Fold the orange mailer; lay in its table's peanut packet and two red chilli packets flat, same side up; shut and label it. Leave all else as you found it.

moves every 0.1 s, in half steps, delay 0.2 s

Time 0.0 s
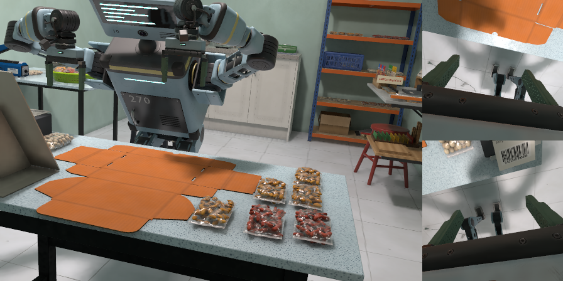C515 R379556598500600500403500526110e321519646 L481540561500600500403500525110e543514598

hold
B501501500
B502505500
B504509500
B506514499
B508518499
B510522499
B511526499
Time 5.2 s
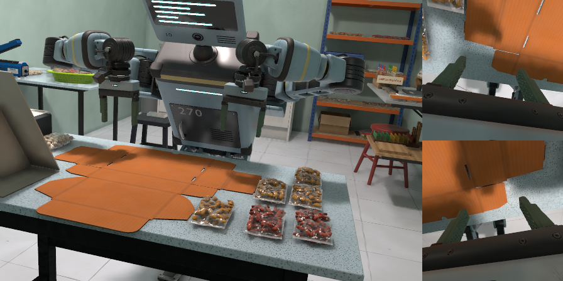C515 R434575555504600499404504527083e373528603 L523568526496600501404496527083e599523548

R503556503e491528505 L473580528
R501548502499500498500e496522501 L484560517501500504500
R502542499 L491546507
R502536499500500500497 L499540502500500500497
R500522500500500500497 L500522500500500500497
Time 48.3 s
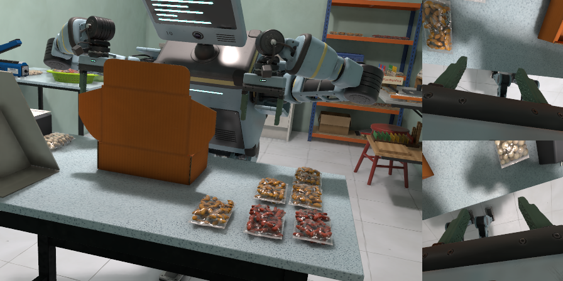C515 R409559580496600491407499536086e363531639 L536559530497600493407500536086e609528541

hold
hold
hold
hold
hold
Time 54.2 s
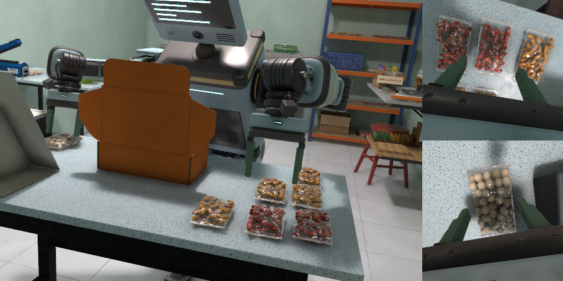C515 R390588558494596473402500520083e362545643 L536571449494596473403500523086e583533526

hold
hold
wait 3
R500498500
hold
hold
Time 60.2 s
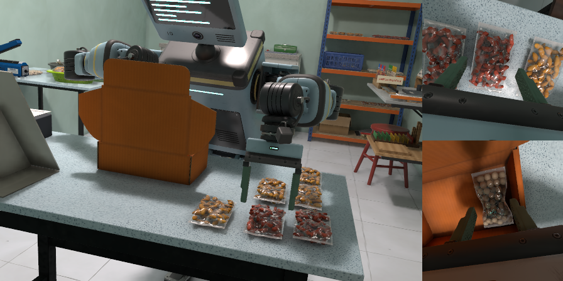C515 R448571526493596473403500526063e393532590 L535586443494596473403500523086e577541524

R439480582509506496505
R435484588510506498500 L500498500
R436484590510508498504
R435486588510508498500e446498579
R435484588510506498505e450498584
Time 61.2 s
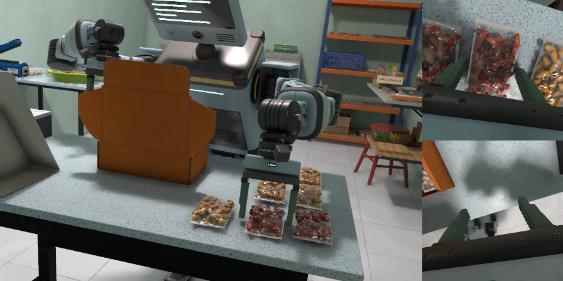C515 R415560571496599488407501536086e365532631 L535591443494596473403500523086e577543524

R485498517
hold
R500500500
L500500500500500500460
L500500500500500500460
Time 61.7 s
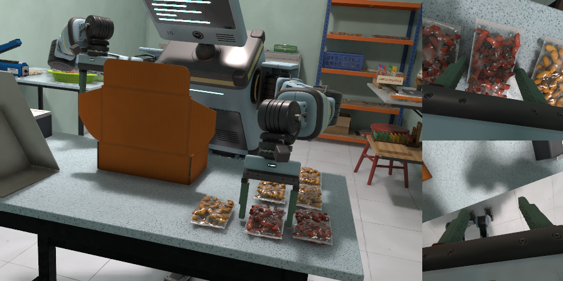C515 R409559580496600492408500538086e364533638 L535591443494596473403500523086e577543524

L500500500500500500461
hold
hold
hold
L500494500
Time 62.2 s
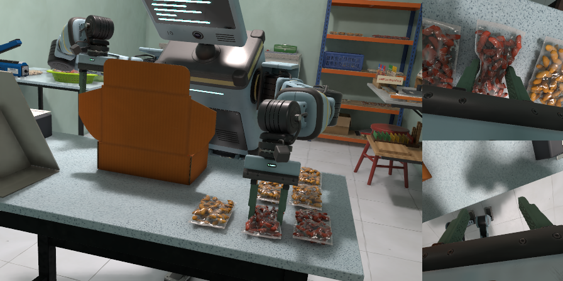C515 R409559580496600492408500538086e364533638 L535591443494596473403500523043e577543524

L500460500
L500422500
L499404503
L499406507
L499424524e514460507
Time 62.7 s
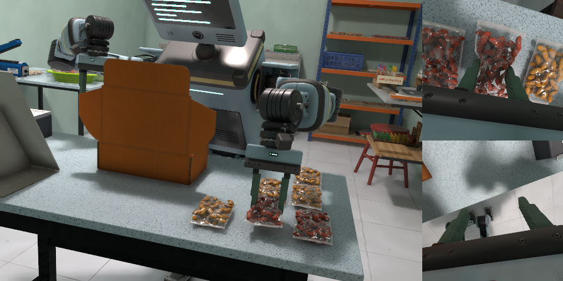C515 R409559580496600492408500538086e364533638 L535583443494596473403500523043e577539524

L498444546
L500470574
L500488593
L501498606
L499500611503502501500
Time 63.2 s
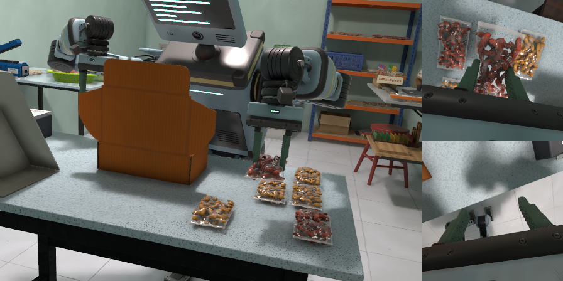C515 R409559580496600492408500538086e364533638 L534565456494596473403501523043e588532528

L498502616
L498502616
L492502612
L483502605502502499500e526498515
L469502593e503492503
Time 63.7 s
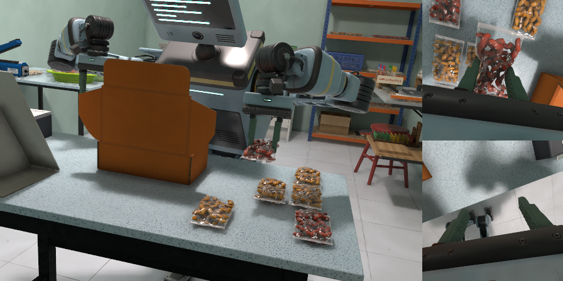C515 R409559580496600492408500538086e364533638 L534564486493596472403500524043e604534535

L451502579e483492490
L429502564e455490475
L413502551e432482468
L402502541
L393500534
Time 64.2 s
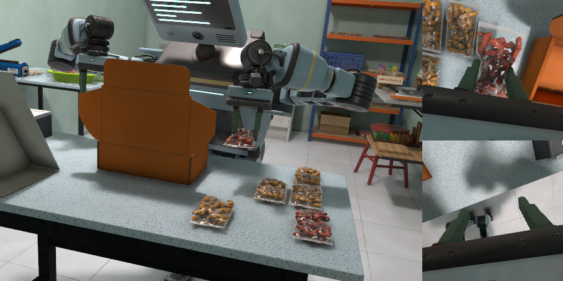C515 R409559580496600492408500538086e364533638 L521565507494596473403501525043e596531531

L389500531501502502500
L389502531e396484480
L391502530
L391500530
L392502532
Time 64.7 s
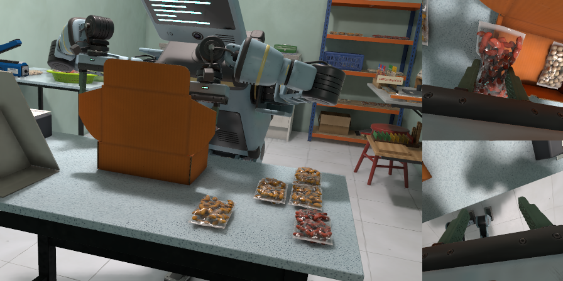C515 R409559580496600492408500538086e364533638 L492565516493596473403500525043e568527524

L396500530e400490509
L432500520
L476500506
hold
L502500499
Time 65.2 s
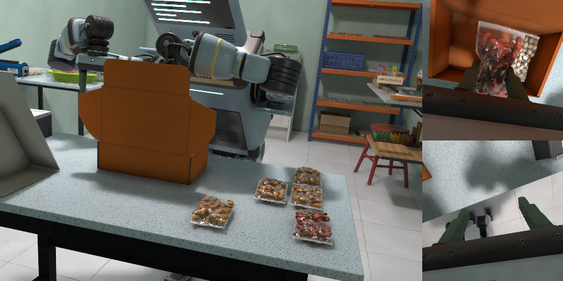C515 R408559580496600492408500538086e364533638 L468565523494596474403500525043e547525526

hold
hold
L498522484500502500500
L495546472500504500500
L495564478
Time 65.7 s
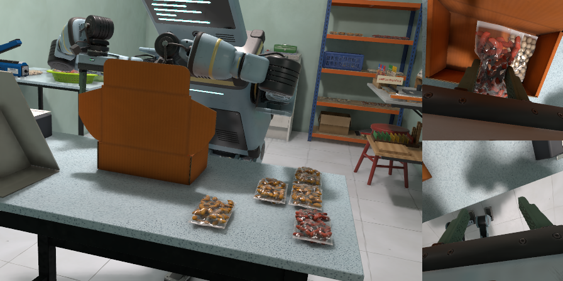C515 R409559580496600492408500538086e364533638 L468565523493596473403500525043e547525526

L498568490
L498566496e500530496
L499562498e503526497
L500552500e501524497
L501542502500500500516
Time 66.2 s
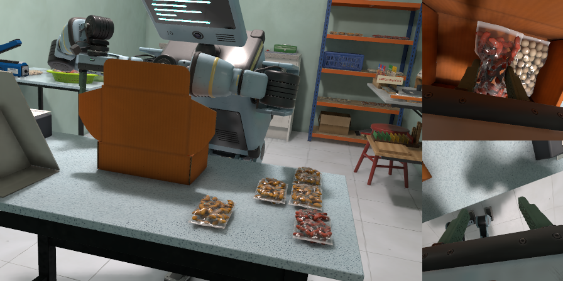C515 R409559580496600492408500538086e364533638 L467581518493596474404500527043e547534524

L501524502
hold
hold
L500500500
hold
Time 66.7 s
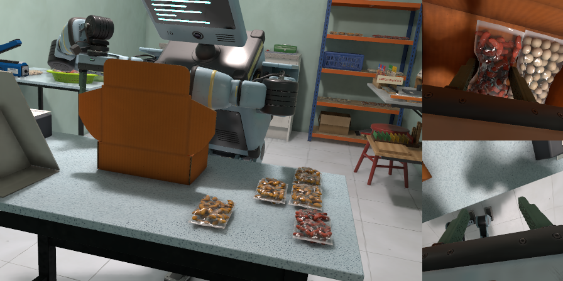C515 R409559580496600492408500538086e364533638 L467590519493596474404500527059e548538524

hold
hold
hold
hold
hold
hold
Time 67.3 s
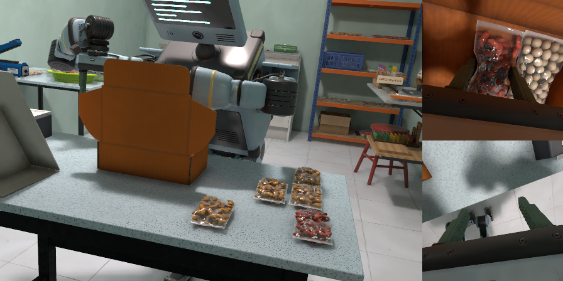C515 R409559580496600492408500538086e364533638 L467590519493596474404500527059e548539524

L500460500
L501420502
L505406502
L517418499500500500504e515454505
L547442489e548466500
L577468481500498500504e572484496
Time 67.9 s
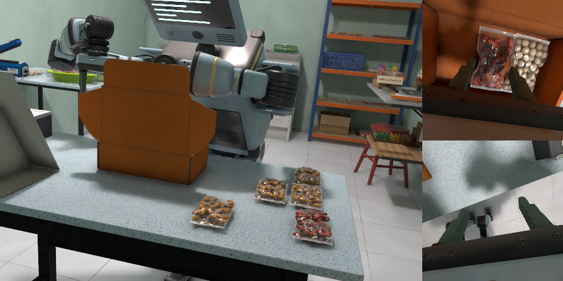C515 R409559580496600492408500538086e364533638 L468575519492596474404500527059e549530525

L598488476
L606494473500498500505
L610496474
L610496474499496498504e605504517
L610496474
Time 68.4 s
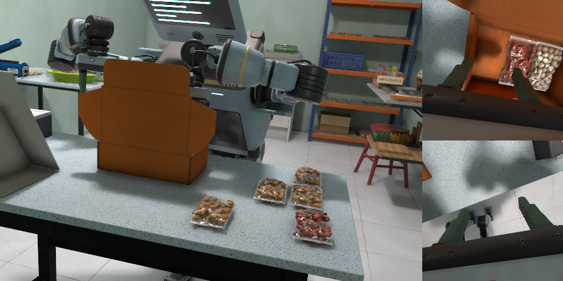C515 R409559580496600492408500538086e364533638 L492568513492596473403499526072e574530525

L608496474502498499504
L610498472502498499500
L610496472500496500504
L604496470e582508546
R500500500 L598498464
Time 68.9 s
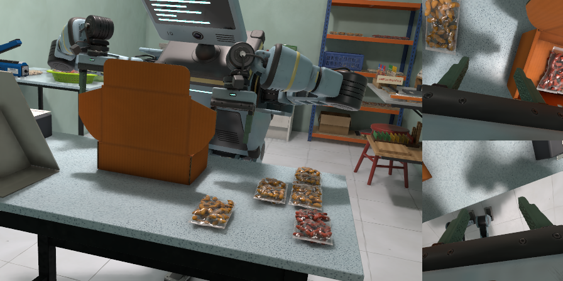C515 R409559580496600492408500538086e364533638 L522567506493596473403500524084e602533534

L585500449501498497500
L575504436501496497500
L558506422500496500500
L547506409498496501503
L536508398
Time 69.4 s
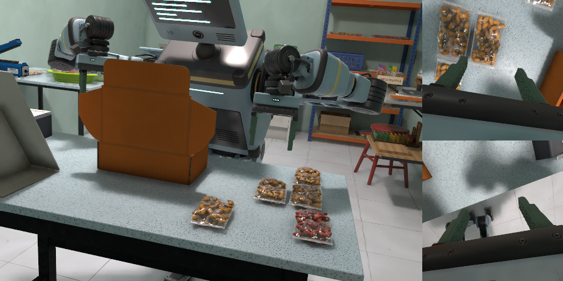C515 R409559580496600492408500538086e364532638 L545567493494596474402500521084e614536542

L529510393499496498500e465498473
L526510392e457492470
L526508390497496499500e449494467
L525508394498496501500e443496467
L523508399498496501500
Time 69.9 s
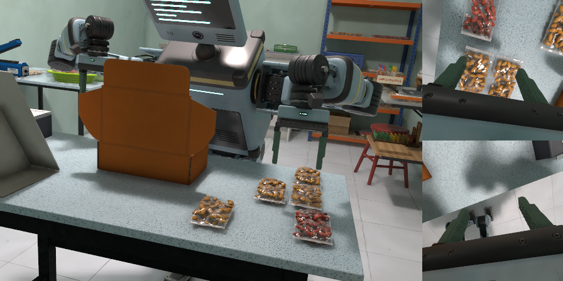C515 R409559580496600492408500538086e364533638 L555569465495596474402500519087e604536535

L514506434
L503504475
L498498494497500499500
hold
Re500508494 L499500498e498508496
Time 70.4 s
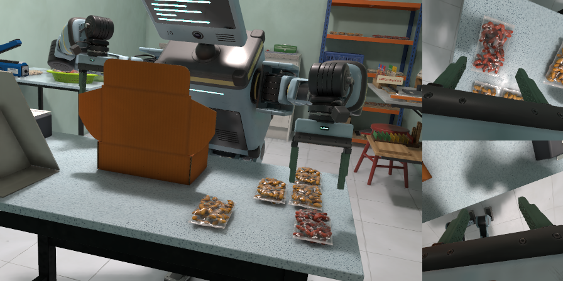C515 R409559580496600492408500538086e364533638 L559571448495596473401499517087e595535530

L498524484500508500500
L497552467500516500500
L495564467500516500500
L498566479500510500500
L498560490
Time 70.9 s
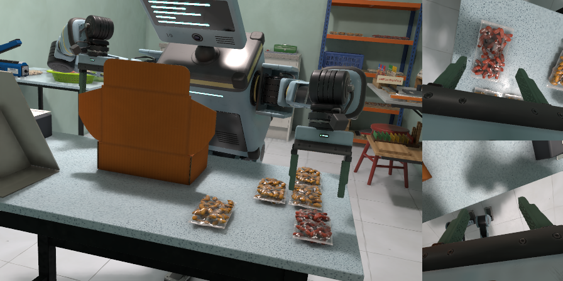C515 R409559580496600492408500539086e364534638 L559578443493596474403500524087e590540528

L498556496
L500538500
hold
hold
hold
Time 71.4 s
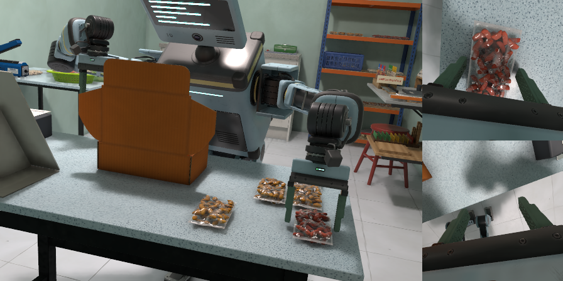C515 R409559580496600492408500538086e364534638 L559592441493596474404500526087e590545527

L500500500500500500460
L500500500500500500460
L500500500500500500466
hold
hold
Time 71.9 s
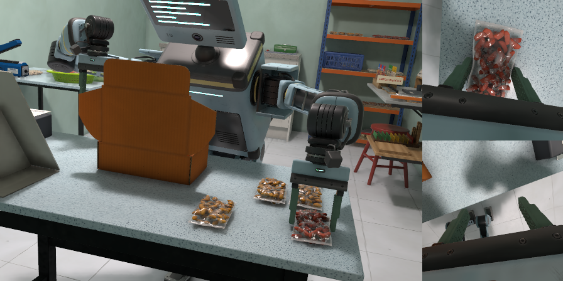C515 R409559580496600492408500538086e364534638 L559591441493596474404500526055e590545527

hold
L500498500
L500466500
L500424500e493462499
L498402501e486450497
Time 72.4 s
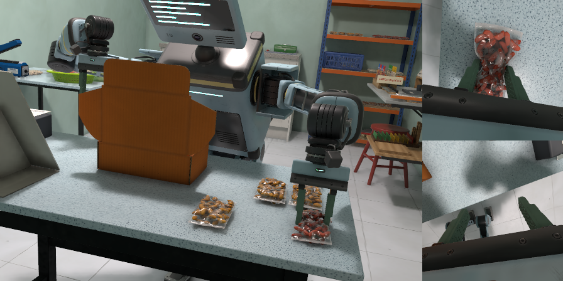C515 R409559580496600492408500538086e364534638 L559591441493596474404500526043e590544527

L498402505e487454501
L493422525
L490442548
L486466571
L481486590
